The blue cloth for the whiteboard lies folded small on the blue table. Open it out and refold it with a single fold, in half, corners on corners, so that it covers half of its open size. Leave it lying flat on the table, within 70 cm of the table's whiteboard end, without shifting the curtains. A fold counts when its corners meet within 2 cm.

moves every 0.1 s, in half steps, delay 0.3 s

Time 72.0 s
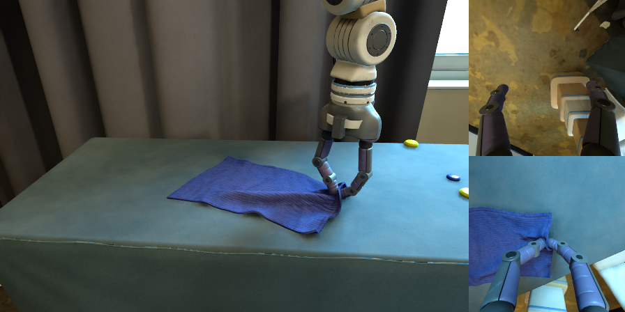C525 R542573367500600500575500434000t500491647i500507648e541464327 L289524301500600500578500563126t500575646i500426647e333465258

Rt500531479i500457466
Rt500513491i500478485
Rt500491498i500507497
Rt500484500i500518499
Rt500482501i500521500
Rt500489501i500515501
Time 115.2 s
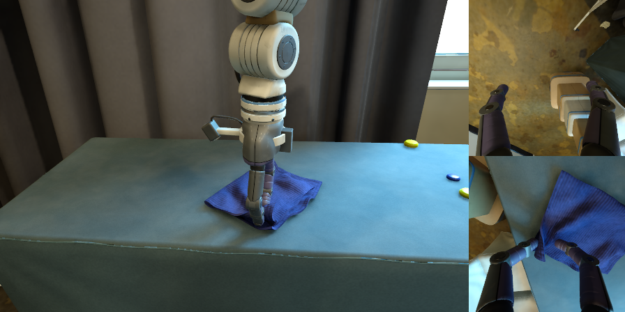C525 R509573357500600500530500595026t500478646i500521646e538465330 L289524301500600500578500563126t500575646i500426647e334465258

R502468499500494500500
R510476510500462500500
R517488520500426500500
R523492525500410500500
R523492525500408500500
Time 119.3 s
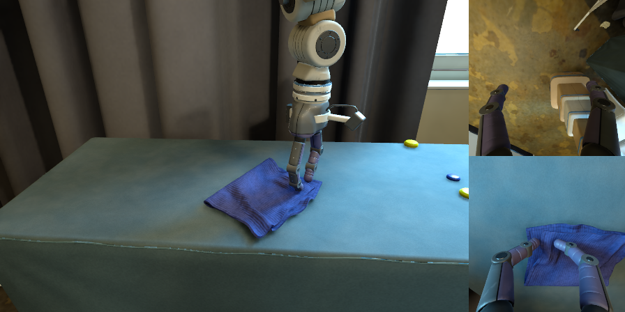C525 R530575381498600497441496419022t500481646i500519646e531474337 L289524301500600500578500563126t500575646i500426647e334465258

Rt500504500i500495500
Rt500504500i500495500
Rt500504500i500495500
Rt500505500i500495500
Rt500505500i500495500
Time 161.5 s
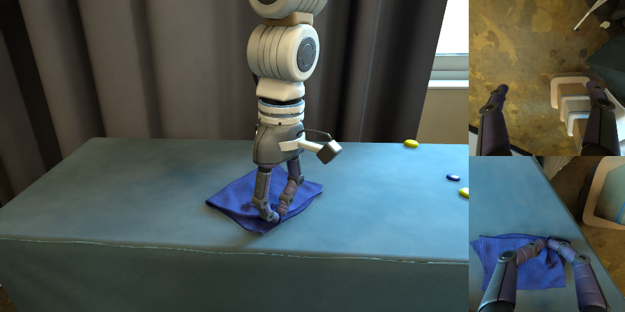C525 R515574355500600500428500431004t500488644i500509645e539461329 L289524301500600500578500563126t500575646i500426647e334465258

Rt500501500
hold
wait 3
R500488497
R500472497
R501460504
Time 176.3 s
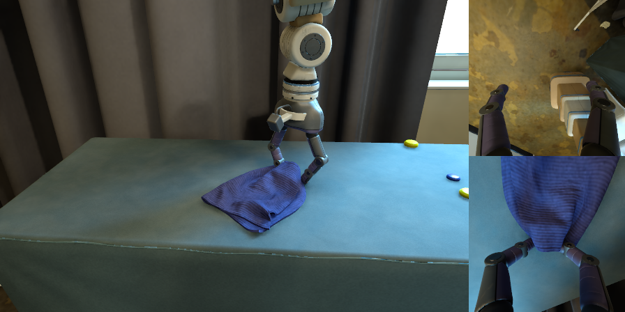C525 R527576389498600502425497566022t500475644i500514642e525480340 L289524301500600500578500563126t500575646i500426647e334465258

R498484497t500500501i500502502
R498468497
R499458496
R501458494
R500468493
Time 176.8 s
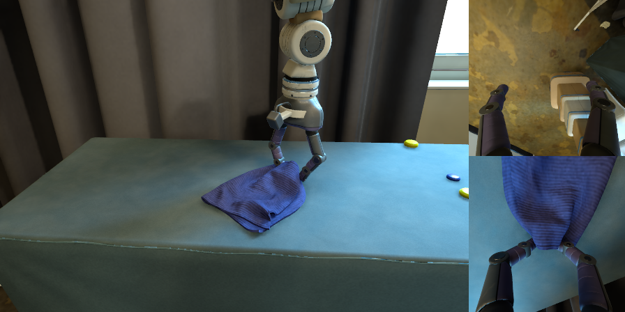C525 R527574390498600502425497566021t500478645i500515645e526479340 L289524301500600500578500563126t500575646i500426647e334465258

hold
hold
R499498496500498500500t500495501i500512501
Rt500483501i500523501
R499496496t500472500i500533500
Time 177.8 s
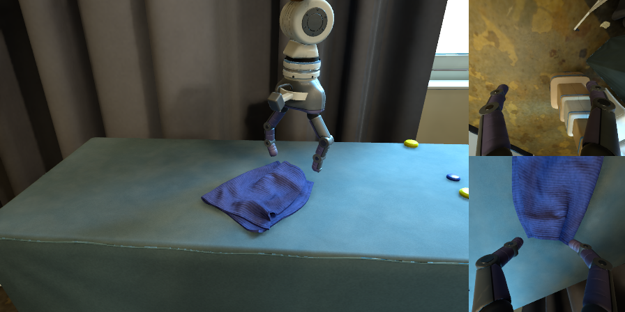C525 R527567389498600502425497566081t500450647i500548647e528475339 L289524301500600500578500563126t500575646i500426647e334465258

R510520490482510478500
R506522491482508481500
R503514490488504487500i500501500
R501508492494502492500
R500508493
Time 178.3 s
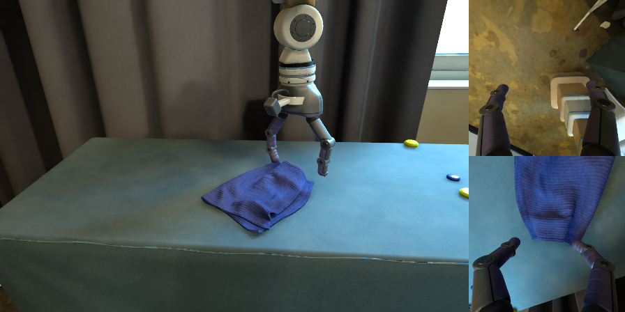C525 R528570389506600493428509569087t500447646i500551647e521479343 L289524301500600500578500563126t500575646i500426647e334465258

hold
R497500492
R490500500i500501500
R481498511e452506515
R474498519i500503500e449506515
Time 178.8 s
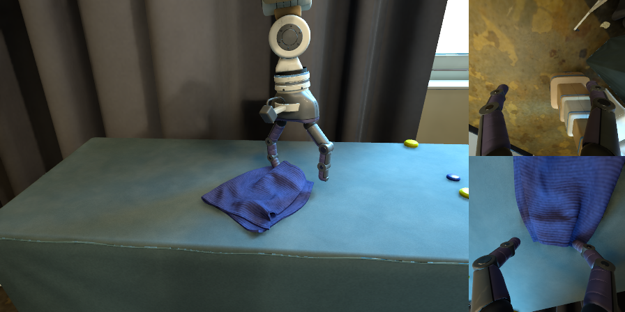C525 R529573388511599489429515569087t500447646i500551647e508483349 L289524301500600500578500563126t500575646i500426647e334465258

R471496518i500507500
R473498514i500508500
R478496511
R484482504i500507499e492488506
R492468496i500506499e507474507
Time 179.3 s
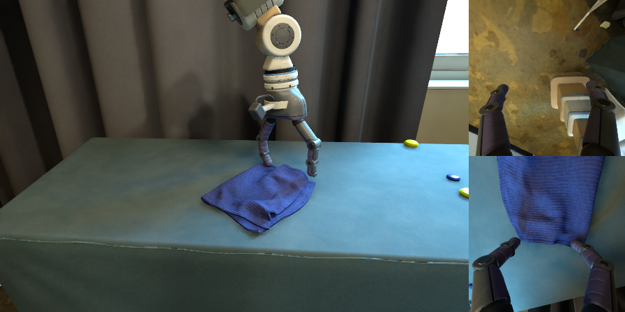C525 R524573393511599489429515569085t500447646i500549647e500484352 L289524301500600500578500563126t500575646i500426647e334465258

R499460491i500502500e518466504
R498460484i500498500e536460499
R497462468e568452488
R496464461i500497500e578458478
R497474472e544478486
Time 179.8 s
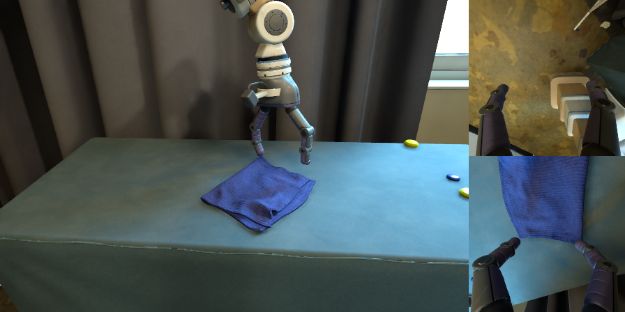C525 R522567395511599489429515569091t500447646i500555646e500479353 L289524301500600500578500563126t500575646i500426647e334465258

hold
R495496494
hold
hold
hold
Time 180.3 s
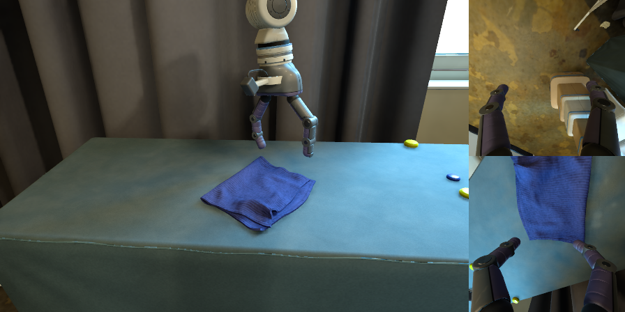C525 R521562390511599490429515569088t500447646i500552646e515470349 L289524301500600500578500563126t500575646i500426647e334465258

hold
hold
R498496494
hold
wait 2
R496498478500472503500t500511500i500494500
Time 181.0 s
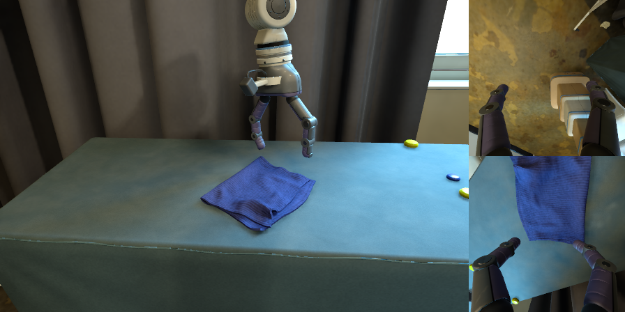C525 R521562390511599489429515569088t500447646i500552646e515470349 L289524301500600500578500563126t500575646i500426647e334465258

R493500463499446506500
R494502455500434507500i500494500
R493502456501434509500t500498500i500494500
R494502457499434508500t500497500i500494500
R494502457499434508500t500498500
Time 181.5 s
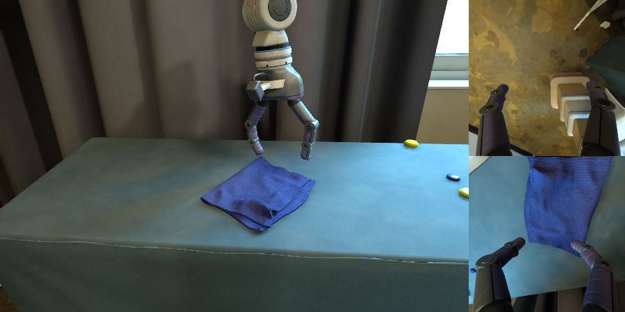C525 R520563385511599492414514549074t500457646i500548646e521469345 L289524301500600500578500563126t500575646i500426647e334465258

R492502459499434508500t500503500
R494502457500436507500t500503500i500496500
R494502457500434507500t500508499i500487499
R494502457499434508500t500501500i500501500
R495502459499436508500
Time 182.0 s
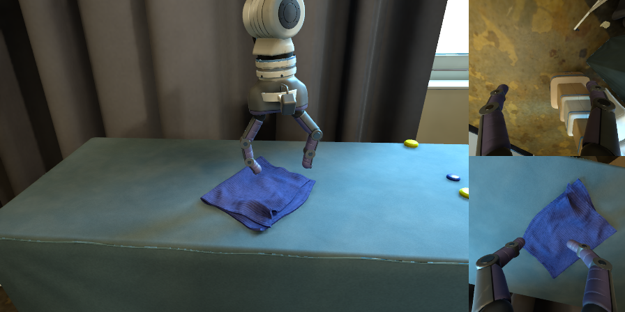C525 R518564375507600497401507490068t500456646i500541646e533467336 L289524301500600500578500563126t500575646i500426647e334465258

R496504461500438507500
R495510466500448507500
R496514474499460506500
R498508484500478503500
R500500493
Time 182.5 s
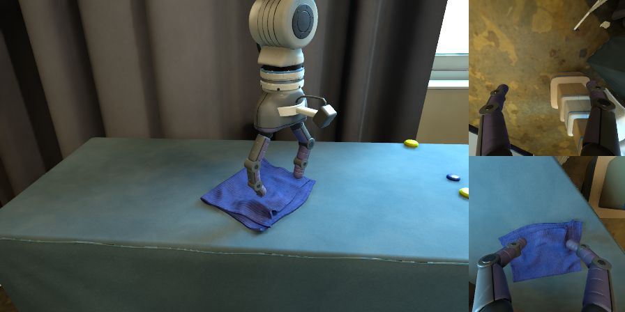C525 R517566365502600500423501436066t500458646i500541646e540466328 L289524301500600500578500563126t500575646i500426647e334465258

hold
R500496497500500500500
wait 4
R499498498
R498498501
hold
hold
R500496497
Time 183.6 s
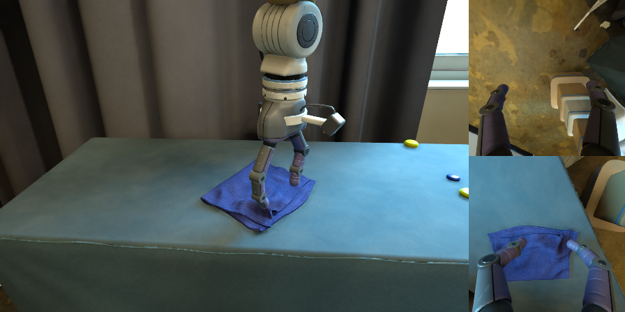C525 R517568362500600500433500426067t500458646i500541646e541465326 L289524301500600500578500563126t500575646i500426647e334465258

hold
R499506498500498500500
R494524499500492500500
R494532499500490500500
R497526500
R499514498
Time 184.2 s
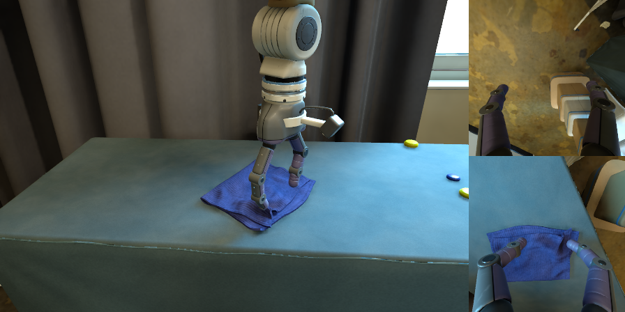C525 R516570363500600499434499425067t500458646i500541646e541466327 L289524301500600500578500563126t500575646i500426647e334465258

hold
R500498497
hold
Ri500500501
R499498496t500488500i500513501
R497498492t500485500i500515500
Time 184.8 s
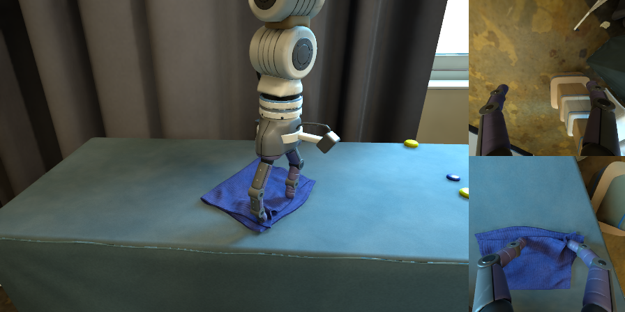C525 R516575363500600499437499423067t500458646i500541646e538467330 L289524301500600500578500563126t500575646i500426647e334465258

R494498492t500485499i500516499
R494498492t500491499i500512499
R494498492i500508499
R494496492
R497486492t500505501i500501500
R498468494t500515501i500487501
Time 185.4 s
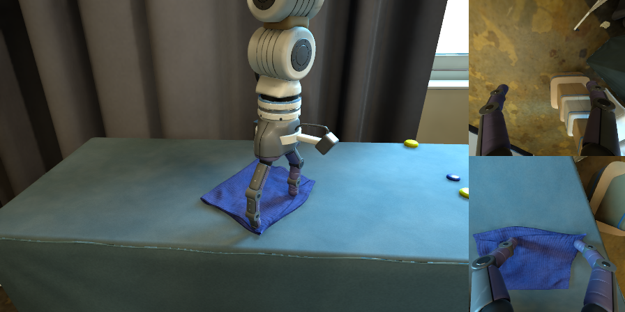C525 R515575362500600499437499423097t500442645i500556647e538467330 L289524301500600500578500563126t500575646i500426647e334465258

R499454496t500524500i500472501
R499450498t500532496i500456495e513498483 Le499502498
R500462497t500492500i500505500
R499480498i500519500
hold
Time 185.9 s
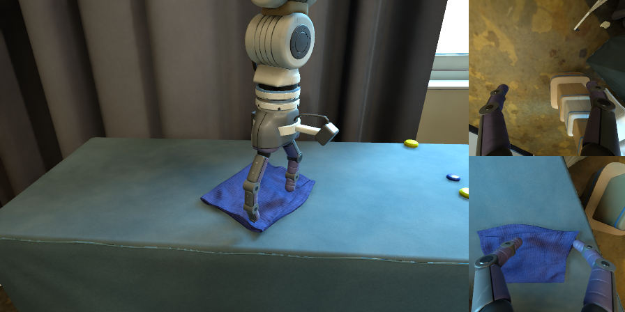C525 R514570361499600500437499423076t500455646i500547647e540466327 L289524301500600500578500563126t500575646i500426647e334465258

R499496498
hold
R506478488t500490500i500511500
R519444474t500479500i500522500
R526420464t500482500
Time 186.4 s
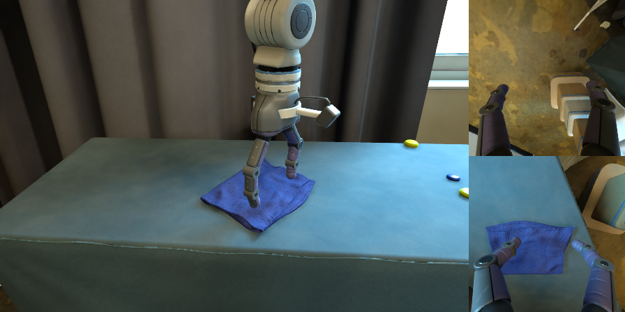C525 R514565361500600499437499423087t500448646i500551647e542466325 L289524301500600500578500563126t500575646i500426647e334465258

R528412460t500491500e526474447
R528412460t500496499e521458453
R529412462e516446454
R522430469e510450463
R512464482e502476486
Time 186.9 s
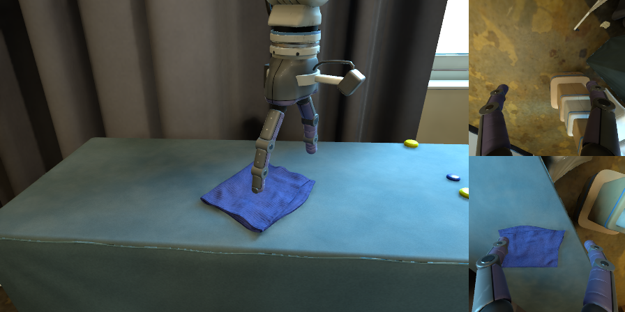C525 R519551355499600500437500423126t500427647i500573647e548462315 L289524300500600500578500563126t500575646i500426647e333465258

hold
R499496498500500500500
hold
hold
hold
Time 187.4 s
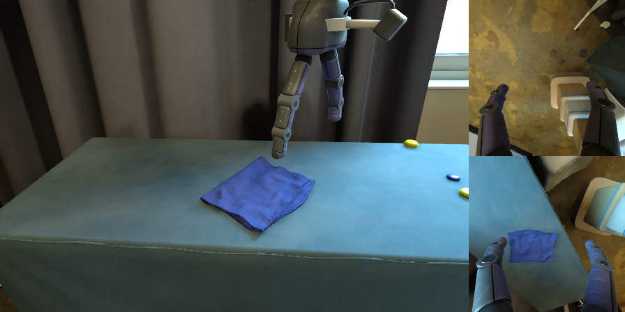C525 R524538349500600500437500423126t500425646i500574647e551454306 L289524300500600500578500563126t500575646i500426647e334465258

R500498497
hold
hold
hold
hold
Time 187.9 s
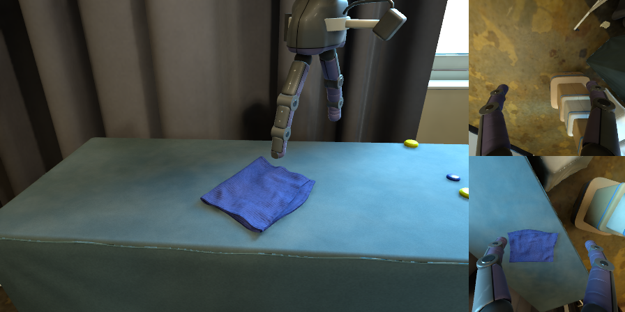C525 R524538349500600500437500423126t500425646i500574647e551454306 L289524301500600500578500563126t500575646i500426647e334465258

hold
hold
hold
hold
hold
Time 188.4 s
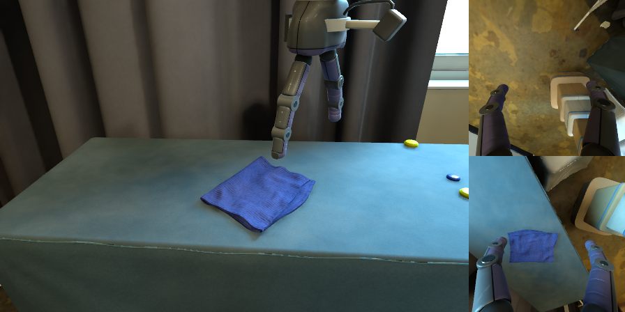C525 R524538349500600500437500423126t500425646i500574647e551454306 L289524301500600500578500563126t500575646i500426647e334465258

done
